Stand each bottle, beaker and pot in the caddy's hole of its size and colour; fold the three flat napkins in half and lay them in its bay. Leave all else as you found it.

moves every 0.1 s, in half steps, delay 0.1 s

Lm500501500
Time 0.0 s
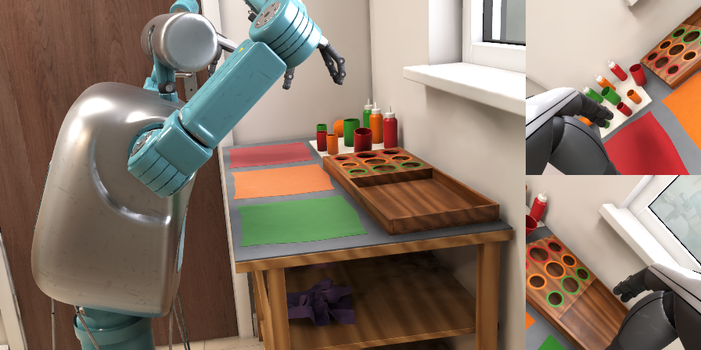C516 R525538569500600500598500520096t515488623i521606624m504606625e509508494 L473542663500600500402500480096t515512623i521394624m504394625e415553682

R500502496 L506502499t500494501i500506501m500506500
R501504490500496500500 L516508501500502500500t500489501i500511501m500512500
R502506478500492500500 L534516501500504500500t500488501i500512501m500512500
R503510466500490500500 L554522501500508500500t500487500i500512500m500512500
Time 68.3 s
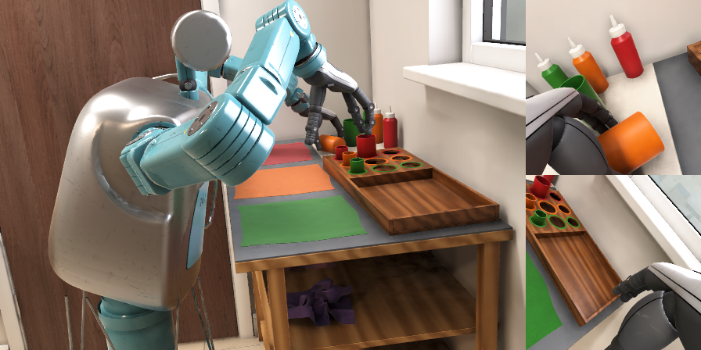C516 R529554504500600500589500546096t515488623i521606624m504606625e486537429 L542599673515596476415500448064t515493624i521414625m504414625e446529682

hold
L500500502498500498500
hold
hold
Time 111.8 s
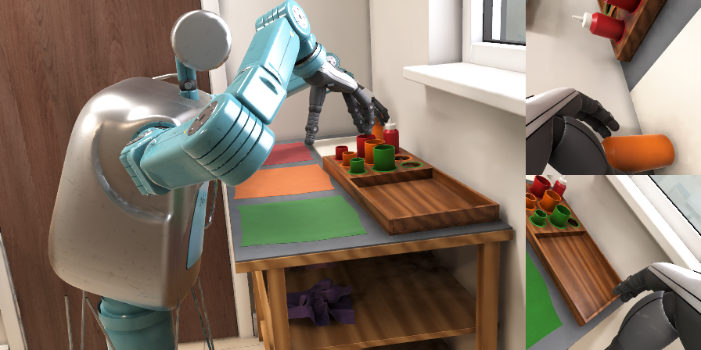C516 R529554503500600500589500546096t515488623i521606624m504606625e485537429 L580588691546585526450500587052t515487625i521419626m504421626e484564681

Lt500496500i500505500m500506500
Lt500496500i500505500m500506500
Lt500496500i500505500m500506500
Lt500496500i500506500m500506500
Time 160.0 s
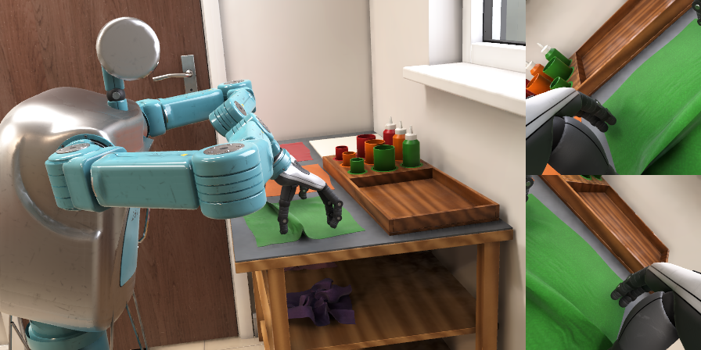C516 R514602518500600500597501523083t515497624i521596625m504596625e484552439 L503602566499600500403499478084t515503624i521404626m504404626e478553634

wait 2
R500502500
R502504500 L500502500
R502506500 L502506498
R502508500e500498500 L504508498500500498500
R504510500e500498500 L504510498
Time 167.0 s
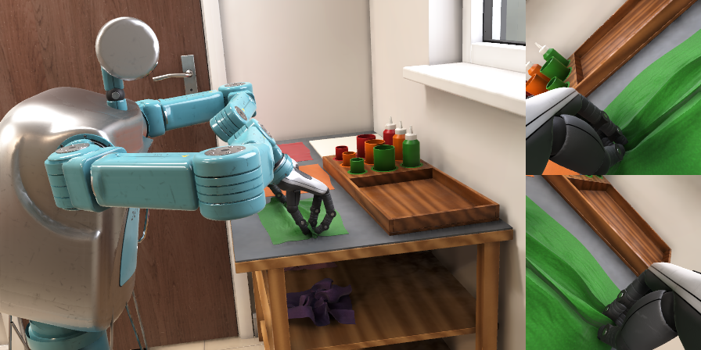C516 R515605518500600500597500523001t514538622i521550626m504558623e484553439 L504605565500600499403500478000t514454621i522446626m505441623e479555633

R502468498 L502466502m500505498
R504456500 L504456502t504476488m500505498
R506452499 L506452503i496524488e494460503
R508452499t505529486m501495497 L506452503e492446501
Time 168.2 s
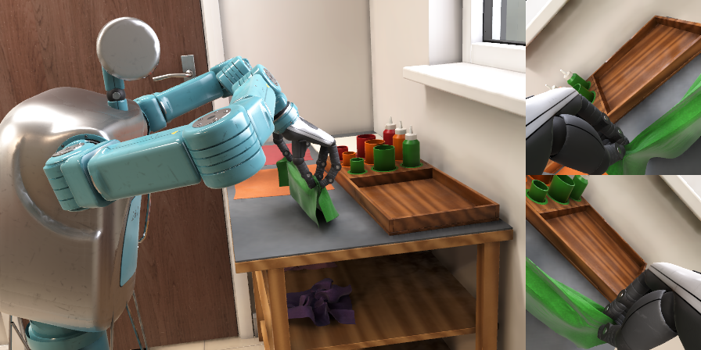C516 R520578518499600500598501520000t514539623i522551626m505556623e483540441 L511578565499600500402499480000t514454622i522447626m504443623e476537632

R524460494 L530464501502504500500m500506497
R520466496500504500500 L524470502502504500500
R514480497 L516482501
R508490497 L510492501
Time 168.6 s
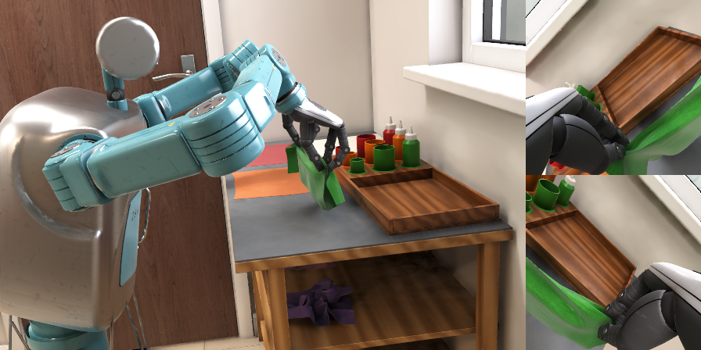C516 R524571517499600500599501517000t514539623i522551626m505556623e483537443 L516571565499600501401499483000t514453622i522447626m504443623e476535631

L504496502
R502498498
hold
hold
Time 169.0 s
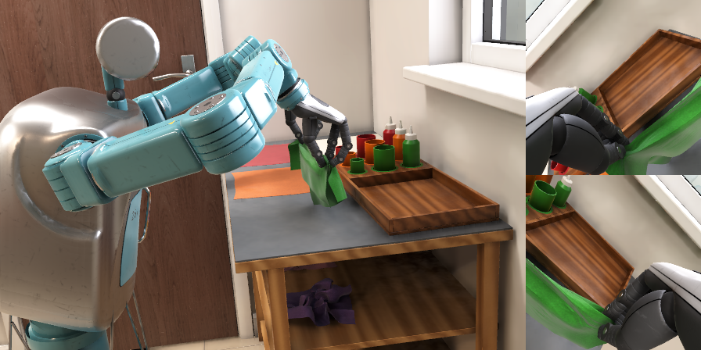C516 R525570517499600500599501517000t514539623i522551626m505556623e483537443 L517570565499600501401499483000t514453622i522447626m504443623e476535631

hold
hold
hold
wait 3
R508500499500502496500 L506500503500500498500
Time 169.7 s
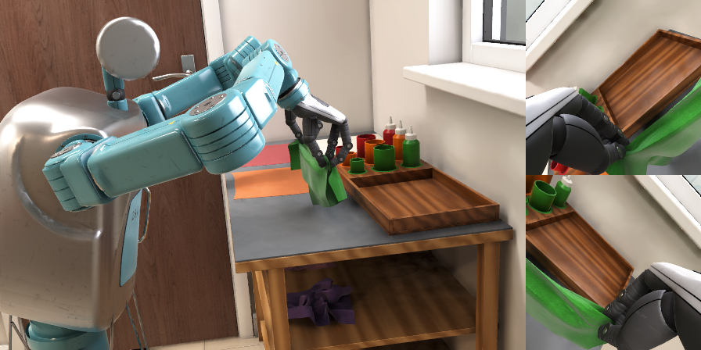C516 R525570517499600500599501516000t514539623i522551626m505556623e483537443 L517570565499600501401499483000t514453622i522447626m504443623e476535631

R516498499499502494500 L516500505502500496500
R530496501501500490500 L531498505501500490500
R544496502501500486500 L543498506503502486500
R551496504501502484500 L551498508503502484500
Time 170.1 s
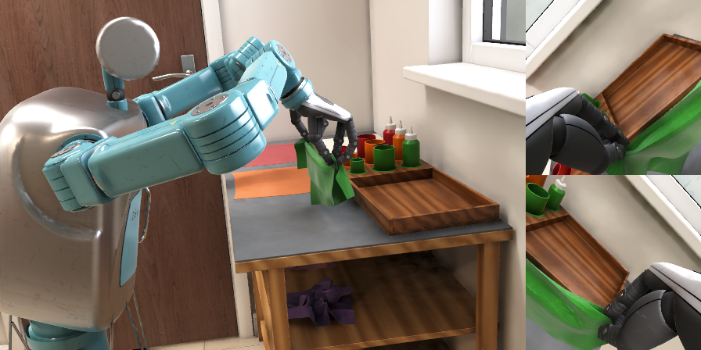C516 R531570518506600501599494516000t514539623i522551626m505556623e484537444 L523569566505600501401505484000t514454622i522447626m504443623e476535631

R553494505503502484500 L555496507503500484500
R553494505503502484500 L555496509503500484500e502502498
R553494503502502482500 L553496507502502482500
R553494505502500482500 L553496509502502482500
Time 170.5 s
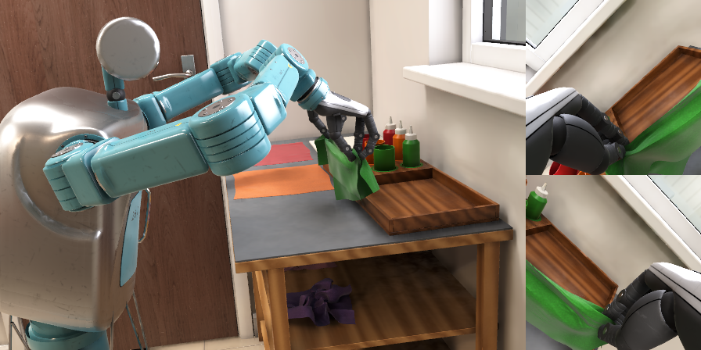C516 R542568519517599502597483514000t514539623i522551626m505556623e485539446 L535568567517599503403517485000t514454622i522447626m504443623e477536630

R553496505502500482500e505504508 L555496507503502484500
R554498503502502482500 L555498507503502484500
R554496503502502482500 L555498509502500482500
R555500505503500484500 L555500509502500482500
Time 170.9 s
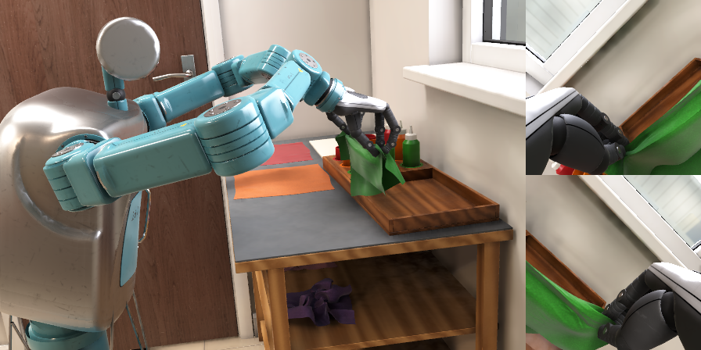C516 R555567521530595504594470513000t514539623i522551626m505556623e487540449 L548567568530595504406530486000t514454622i522447626m504443623e478538629

R555500505503500484500 L555502509503500484500e505504492
R555502505501500484500 L555504509503500486500
R555504505501500486500 L555504511503500486500
R555504507503500486500e510508521 L555508511503500486500
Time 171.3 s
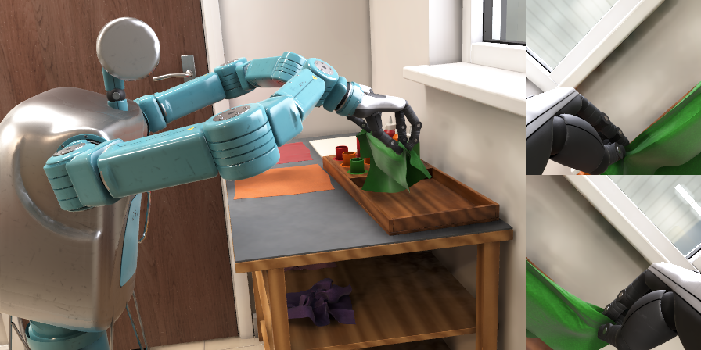C516 R565568522538592505591462513000t514539623i522551626m505556623e489543452 L558568570538592506408538487000t514454622i522447626m504443623e479540627

R555506505503500486500 L555506511501500484500
R555506505503500486500 L553506509501500486500
R555508505501500486500 L553510509503500486500
R555512505501500488500 L555514509503500488500
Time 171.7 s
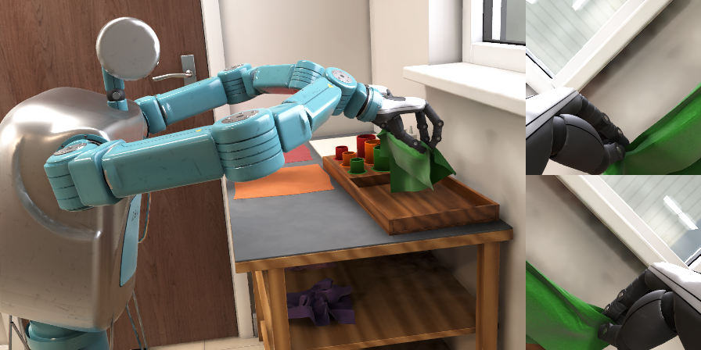C516 R578569524547588506587452513000t514539623i522551626m505556623e491546457 L571569572547588507413548488000t514454622i522448626m504443623e481544624

R553516505501500490500 L553518509501500490500
R553520505501500492500 L551522512e510514479
R551522506501500494500 L549526512501500494500e512514475
R549524504 L549524510
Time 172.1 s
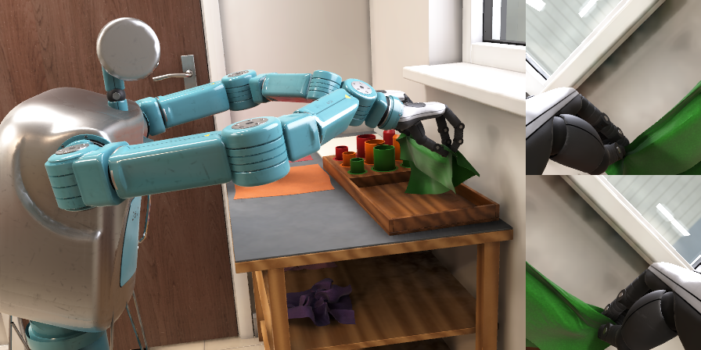C516 R588573526551586507585449512000t514539623i522551626m505556623e493550464 L581573573551586507415551488000t514454622i522448626m504443623e483547619

R546524502500502496500 L545524508502500496500
R536518501500500496500 L535520507
R522512500500500496500 L523514506
R510504499 L510506505500500498500
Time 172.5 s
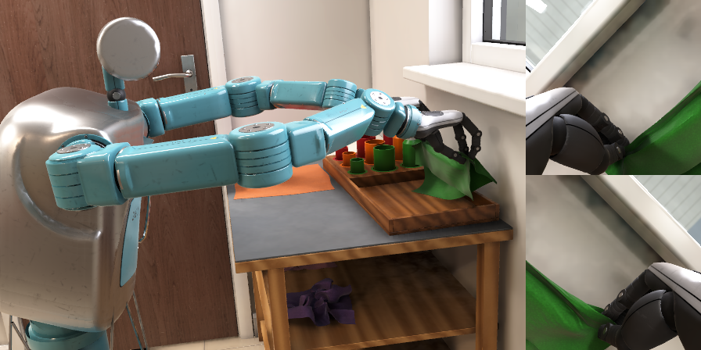C516 R595577526552585507584447512000t514539623i522551626m505556623e495553471 L588577574552585507416552488000t514454622i522448626m504443623e485550614

hold
L500502504500498498500
hold
hold
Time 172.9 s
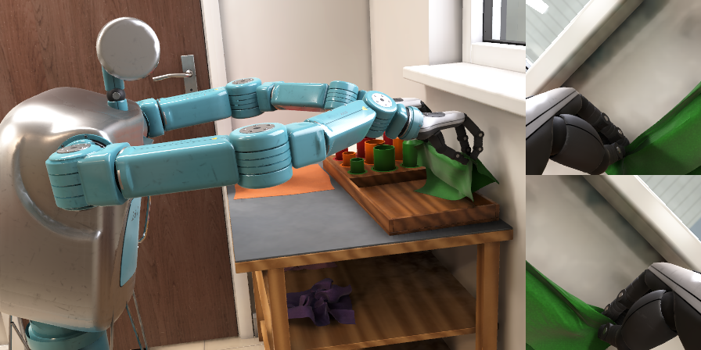C516 R595577527553585507584447512000t514539623i522551626m505556623e495553471 L588577574553585507416553488000t514454622i522448626m504443623e485551614

hold
L500500504
hold
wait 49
R496498496500500502500 L496496502500500502500
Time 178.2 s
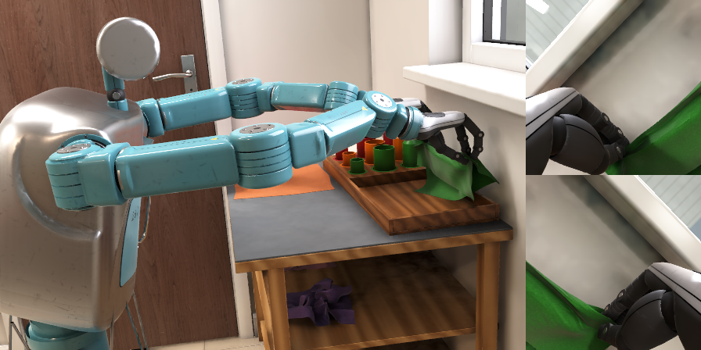C516 R595577527553585507584447512000t514539623i522551626m505556623e495553471 L588577574553585507416553488000t514454622i522448626m504443623e485551614

R490496497501500506500 L490488501501500506500
R478492496499500510500e497482486 L480474500499500510500
R468492497497500514500e497476484 L470464499499500514500
R461492495497500516500 L461460495500500518500
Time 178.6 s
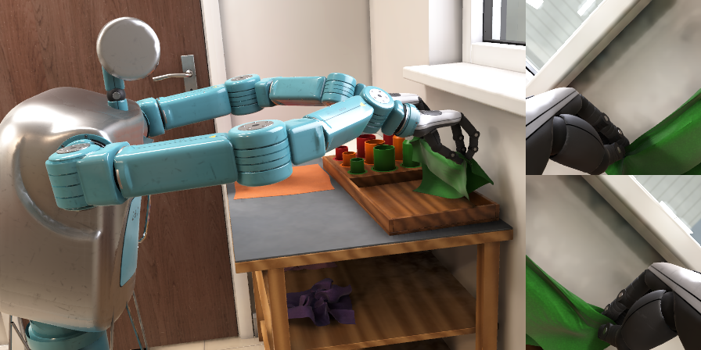C516 R590576526546589506588454513000t514539623i522551626m505556623e494550469 L583571573546589506412546488000t514453622i522448626m504443623e484547615

R459492494498500520500 L459462494498500520500
R457494494498500522500 L457466494498500520500
R453496494496500522500 L453474494498498522500
R449498492496500524500 L449482494496498524500e494472503
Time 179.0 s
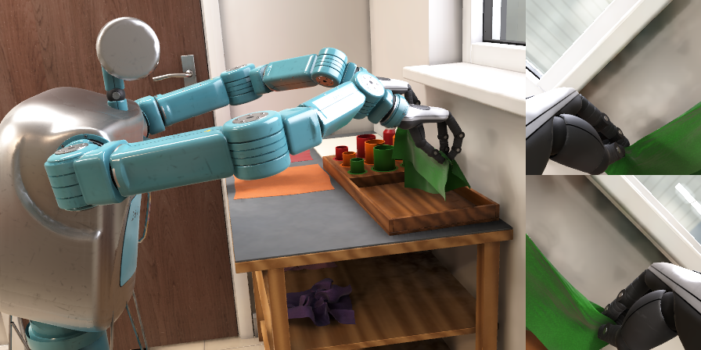C516 R581575526534594505593466513000t514539623i522551626m505556623e493547465 L574566572533594505407534487000t514453622i522448626m504443623e483541617

R447500491496500526500 L449488492496500526500e492472503
R447500491497500528500 L447490493496500526500
R447500491495500529500 L447492493497500528500
R447502491494500527500 L447494493497500528500
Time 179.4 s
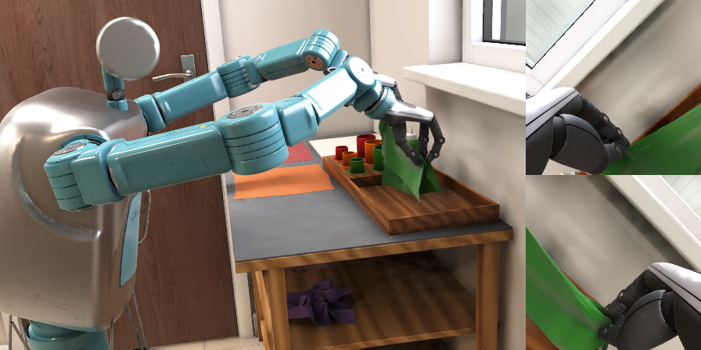C516 R568575524513599502598487514000t514539623i522551626m505556623e492544463 L561564570512599502402512486000t514452621i522448626m504443623e482536617

R449502490496500524500e495484490 L451496492498500526500
R461502493498500520500 L463496495498500518500
R478502496497500514500 L478498498499500512500
R490502497 L490500501
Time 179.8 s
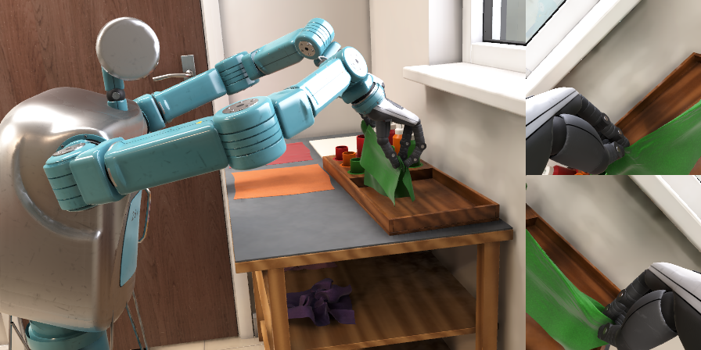C516 R560576523501600501599499514000t514539623i522551626m505556623e492541462 L554563569501600500401501486000t514452621i522448626m504443623e481535617

hold
hold
hold
hold
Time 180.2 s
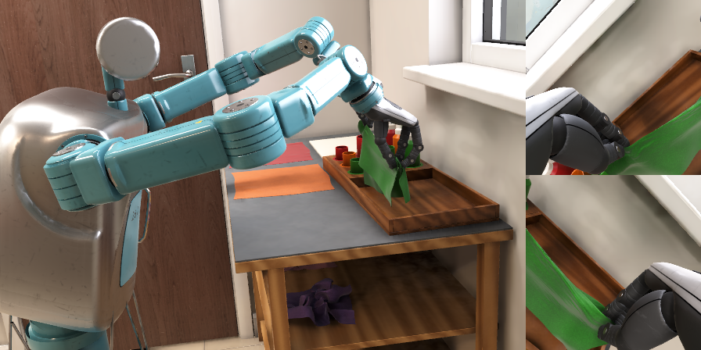C516 R560576523500600501599500514000t514539623i522551626m505556623e491541462 L553563569500600500401500486000t514452621i522448626m504443623e481535617

hold
hold
hold
hold
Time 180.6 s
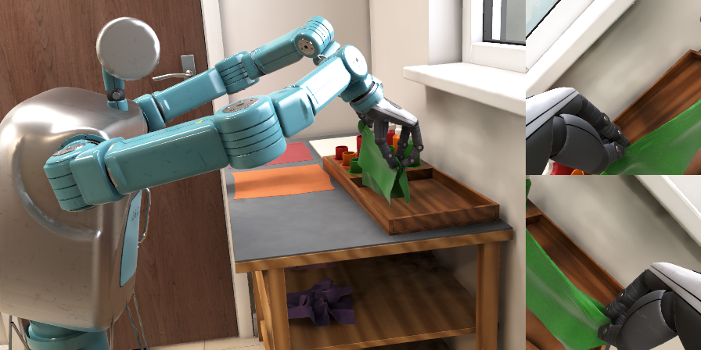C516 R560576523500600501599500514000t514539623i522551626m505556623e491541462 L553563569500600500401500486000t514452621i522448626m504443623e481535617

hold
hold
hold
hold
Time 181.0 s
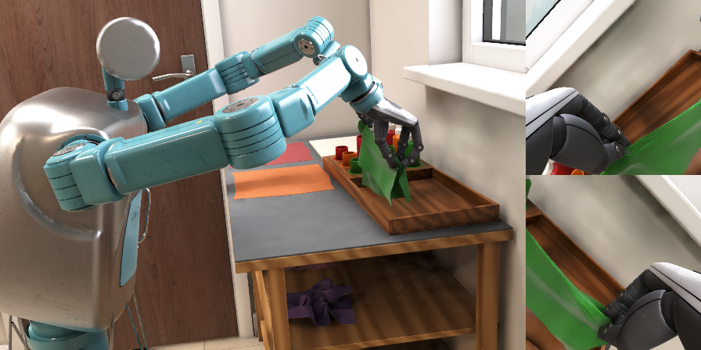C516 R560576523500600501599500514000t514539623i522551626m505556623e491541462 L553563568500600500401500486000t514452621i522448626m504443623e481535617

hold
hold
R502506498 L502504500
R504512500 L502510500
R506520499 L506522499
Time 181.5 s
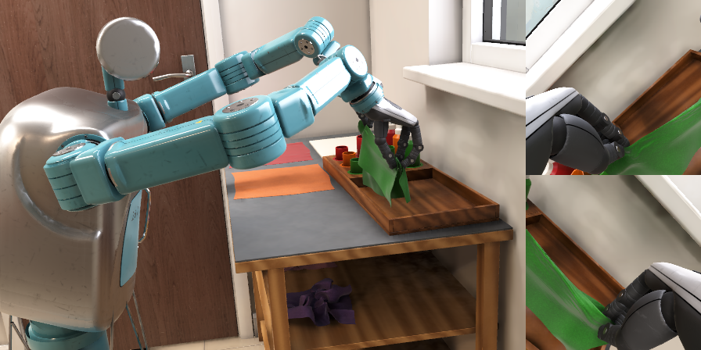C516 R560576523500600500599500514000t514539623i522551626m505556623e492542462 L553564568500600500401500486000t514452621i522448626m504443623e481535617

R508528501498500500500 L510528501498498500500
R510530501498502502500 L514530503
R512526501 L518530504500502502500
R516520501500504502500 L522530504
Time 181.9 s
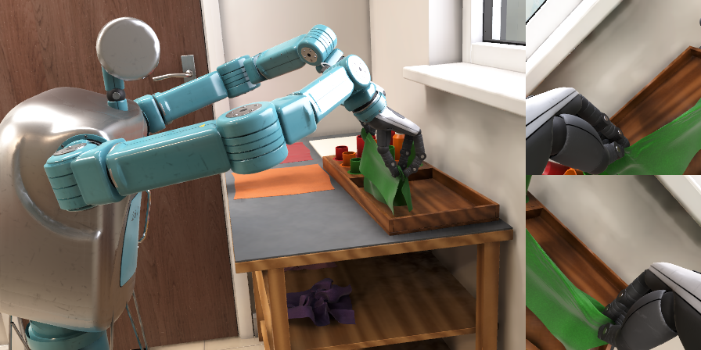C516 R562581523499600500599501514000t514539623i522551626m505556623e492545463 L555569569500600500401499486000t513452621i522448626m504443623e482539617

R518518500 L526528504500502502500
R518516500498502500500 L526526504500504502500
R516516501498504500500 L526524504
R516516501500504502500 L527526506500504500500
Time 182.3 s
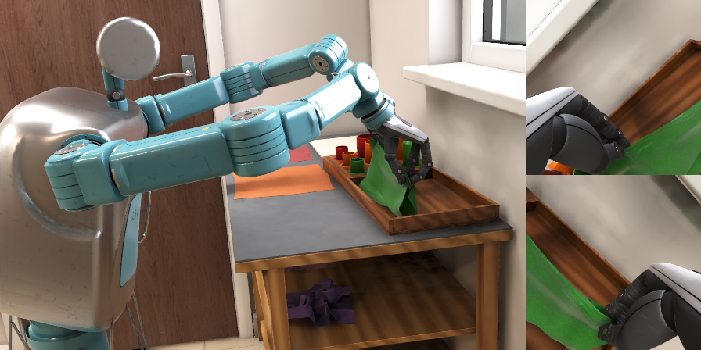C516 R566586523498600499599502511000t514539623i522551626m505556623e493546467 L561576569498600500401498489000t513452621i522448626m504443623e484542614

R518516502500504502500 L527526506500504502500
R518516502500504502500 L527524506
R516516503 L524526504500502502500
R516516501500502502500 L527526506500504502500
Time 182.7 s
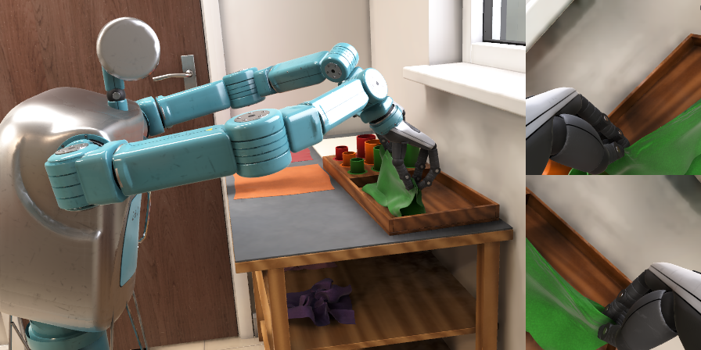C516 R569589524496600499600504508000t514539623i522551626m505556623e494548471 L567581570496600500401496491000t513452621i522448626m504443623e485545609

R518516500500504502500 L527524506
R518516502500504502500 L526526504498502502500
R518516502498504502500 L526526504498502502500
R518514502498502502500 L528524503500504502500
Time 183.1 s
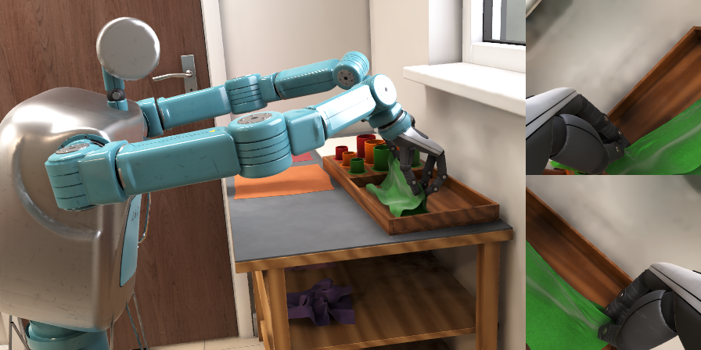C516 R573593524494600499600506506000t514539623i522551626m505556623e495550477 L572587571494600499400494493000t513452621i522449626m504443623e486548602

R518514502500502504500 L526524504500504502500
R516514503500504504500 L520520502500502502500e494500406
R514514501 L510514503e493500420
R510510501500502502500 L502506502502500500500e494498460
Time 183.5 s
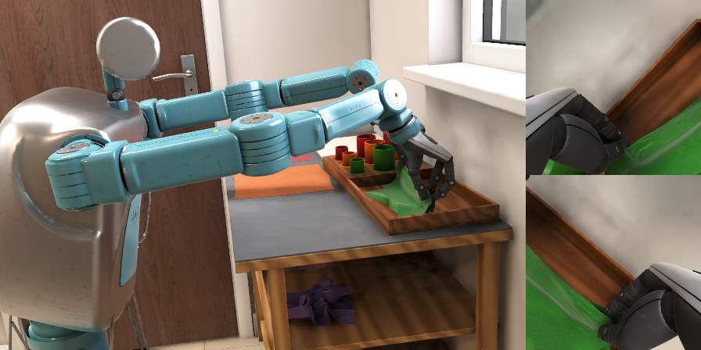C516 R576595525492600499600509504000t514539623i522551626m505556623e494551485 L576591571492600499400492495000t513452621i522449626m504443623e486549586

L502500504
hold
hold
R500500498
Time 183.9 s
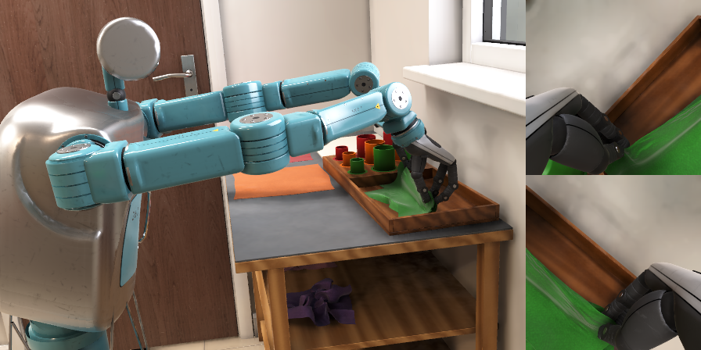C516 R577596525491600500600509503000t514539623i522551626m505556623e494552487 L577591572492600499400492495000t513452621i522449626m503443623e485548585

hold
hold
hold
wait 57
L498500500e496498478
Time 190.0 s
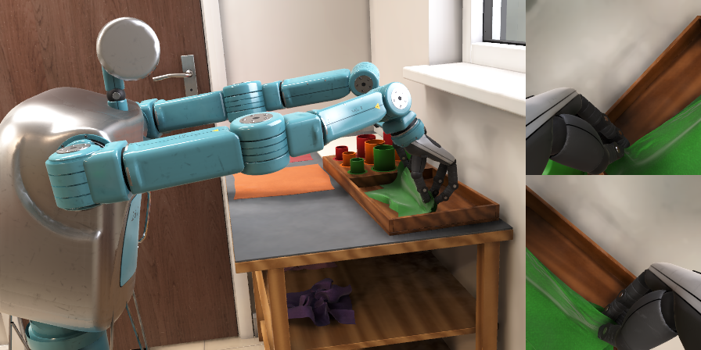C516 R577596525491600500600509503000t514539623i522551626m505556623e494552487 L577591572492600499400492495000t513452621i522449626m503443623e485549585

R498500498 B501500500
R496500498 L498498500 B502500500
L498500500 B502500500
hold
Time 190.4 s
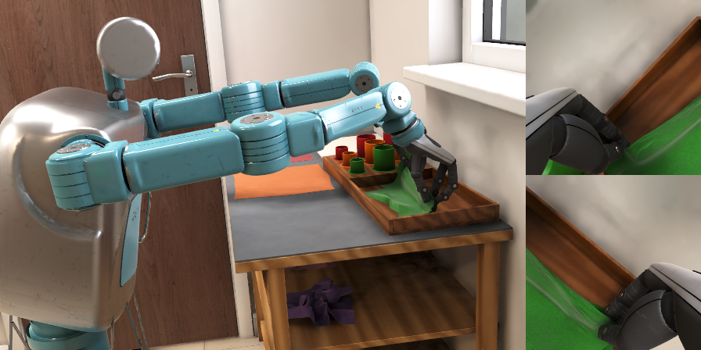C516 R577596525491600500600509503000t514539623i522551626m505556623e495552486 L577591572492600499400492495000t513452621i522449626m503443623e485548581

hold
R498500500
hold
hold
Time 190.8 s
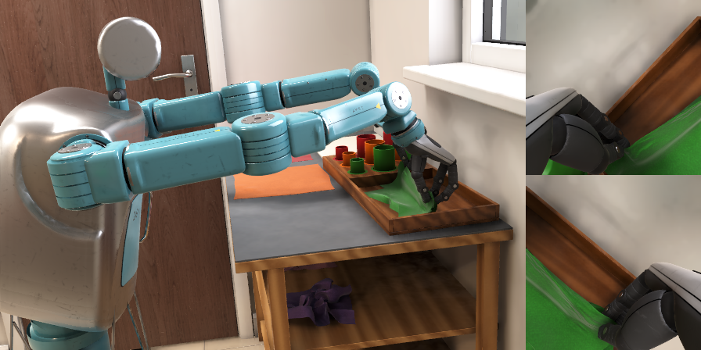C516 R577596525491600500600509503000t514539623i522551626m505556623e495552485 L577591572492600499400492495000t513452621i522449626m503443623e485548580

hold
L500500500
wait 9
L502500500
L504500500
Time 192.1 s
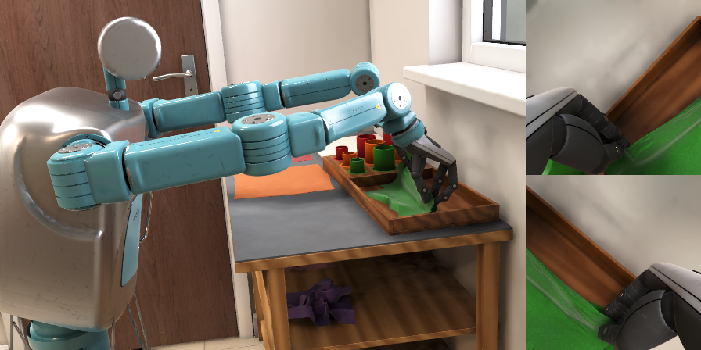C516 R577596525491600500600509503000t514539623i522551626m505556623e495552485 L577591571492600499400492495000t513452621i522449626m503443623e485548581

L506502499500500498500
L506502497502500498500e505504530
L504500498502500496500e508506545
L502502500502500496500e505508556
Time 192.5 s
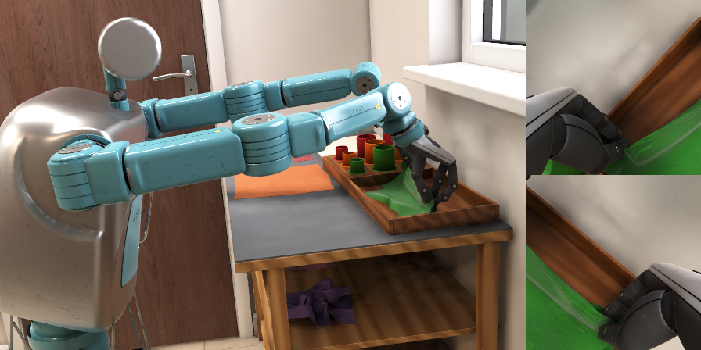C516 R577596525491600500600509503000t514539623i522551626m505556623e495552485 L578591571494600501400494495000t513452621i522449626m503443623e487549588

L498498500499498492500e507510562
L494500499499498492500
L492498499499500492500
L490500499499500494500
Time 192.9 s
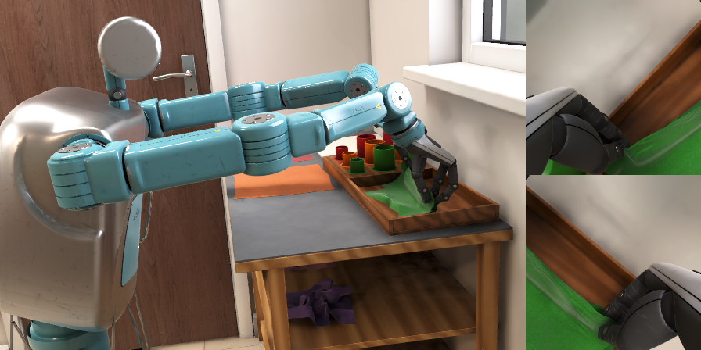C516 R577596525491600500600509503000t514539623i522551626m505556623e495552485 L577591571500600500400500494000t513452621i522449626m503443623e487551601

L492500499500500496500
hold
hold
hold
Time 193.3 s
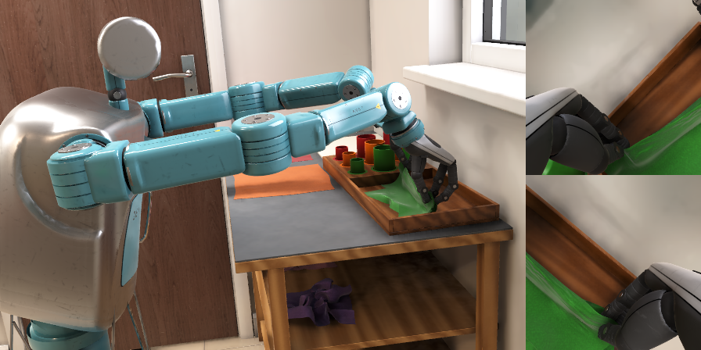C516 R577596525491600500600509503000t514539623i522551626m505556623e495552485 L576591571501600500400501495000t513452621i522449626m503443623e487551604

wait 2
L498500500
R496500500 L496500500 B501500500
R492500501 L492500501 B504500500
R486500499 L486500499 B507500500
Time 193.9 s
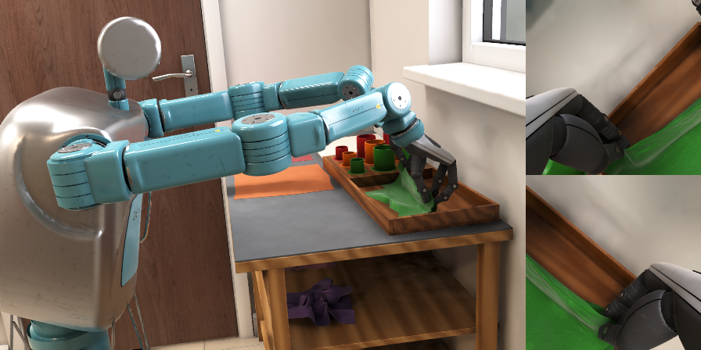C516 R576596525491600500600509503000t514539623i522551626m505556623e496552484 L576591571501600500400501494000t513452621i522449626m503443623e488551606

R482502498 L482502500 B510500500
R478500498 L476500498 B512500500
R474500498 L474500498 B513500500
R472500497 L472500498 B514500500
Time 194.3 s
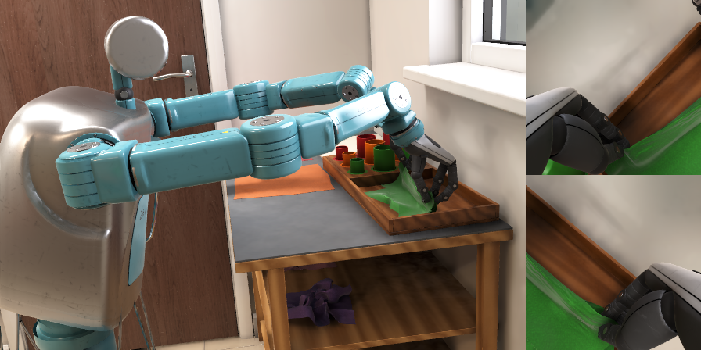C516 R577596525491600500600509503000t514539623i522551626m505556623e501552477 L576591571502600500400502494000t513452621i522450626m503443623e492552612

R472500497 L472500498 B514500500
R474500498 L474500498500500500500 B513500500
R476500498 L476500498 B512500500
R478498498 L478500500 B510500500
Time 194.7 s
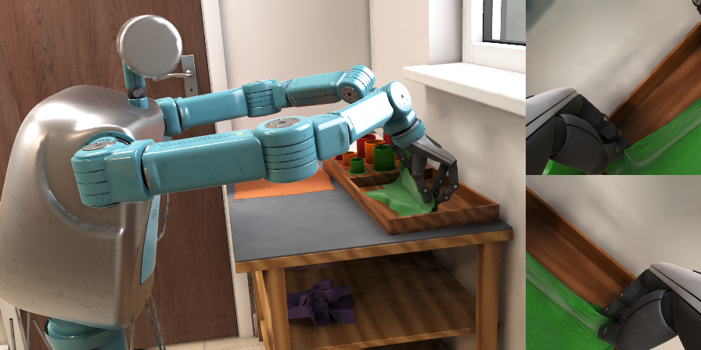C516 R577596525491600500600509503000t514539623i522551626m505556623e507552471 L576591571502600500400502495000t513452621i522450626m503443623e497552618

R484500499 L484500499 B508500500
R490500499 L490500499 B505500500
hold
R498500500 L498500500
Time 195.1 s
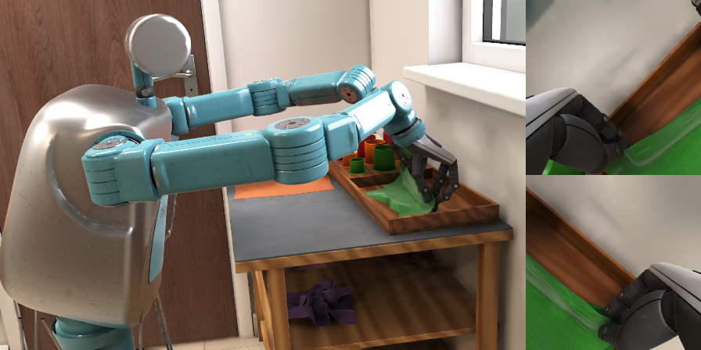C516 R577596525491600500600509503000t514539623i522551626m505556623e509552469 L577591571502600500400502495000t513452621i522450626m503443623e499552620

hold
hold
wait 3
L502502500
R502502500500500498500 L504506500
